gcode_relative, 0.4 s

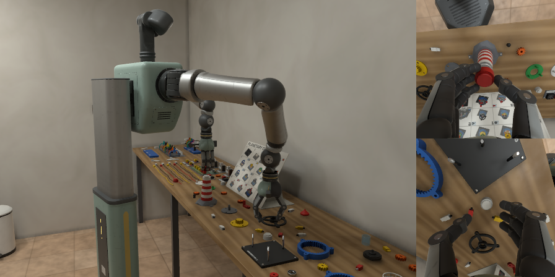R 342 -421 93, -2 0 -100, -71 71 1, 52, tips 0 -35 145, 23 34 146, 0 34 147, -23 34 147. L 397 72 191, -1 0 -100, 41 91 0, 32, tips 0 24 145, 23 -17 146, 0 -26 147, -23 -18 146. Base. Camera -599 -1323 602, 58 80 -15, 81 -59 -1

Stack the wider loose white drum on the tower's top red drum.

T1 G91 G1 X1.0 Y1.9 Z-60.6 A0.0 B0.0 C0.0 S35.2
T1 M100 (thumb) 0.0 4.9 -0.4
T1 M100 (index) 0.0 -3.5 -0.5
T1 M100 (middle) 0.0 -3.7 -0.9
T1 M100 (ring) 0.0 -4.9 -1.1
T2 G91 G1 X0.4 Y0.8 Z-29.2 A0.0 B0.0 C0.0 S17.6
T2 M100 (thumb) 0.0 -1.6 0.0
